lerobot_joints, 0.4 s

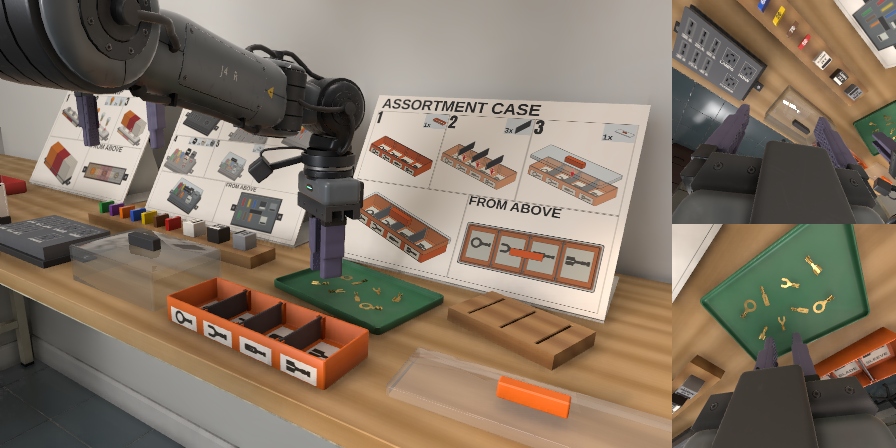R joints 3 -4 -3 81 36 -83 7, 428 -243 47, -1 0 -100, -64 -76 0, 24. L joints 5 3 -28 104 16 -108 32, 420 100 194, 0 0 -100, 34 -94 0, 94. Torso joints 677. Base. Camera -142 -516 281, 88 40 -27, 42 -91 2
{"right_j1.pos": 2.6, "right_j2.pos": -4.2, "right_j3.pos": -2.7, "right_j4.pos": 81.4, "right_j5.pos": 36.5, "right_j6.pos": -83.4, "right_j7.pos": 6.9, "right_grip.pos": 26, "left_j1.pos": 5.4, "left_j2.pos": 2.7, "left_j3.pos": -27.5, "left_j4.pos": 103.6, "left_j5.pos": 16.1, "left_j6.pos": -107.7, "left_j7.pos": 31.6, "left_grip.pos": 100, "t1.pos": 677.3, "forward.pos": 0.0, "left.pos": 0.0, "turn_left.pos": 0.0}

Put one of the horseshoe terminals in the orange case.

{"right_j1.pos": 2.8, "right_j2.pos": -4.7, "right_j3.pos": -2.2, "right_j4.pos": 80.3, "right_j5.pos": 36.7, "right_j6.pos": -82.0, "right_j7.pos": 7.5, "right_grip.pos": 26, "left_j1.pos": 5.4, "left_j2.pos": 2.7, "left_j3.pos": -27.5, "left_j4.pos": 103.6, "left_j5.pos": 16.1, "left_j6.pos": -107.8, "left_j7.pos": 31.6, "left_grip.pos": 100, "t1.pos": 677.3, "forward.pos": -0.1, "left.pos": 0.0, "turn_left.pos": 0.0}
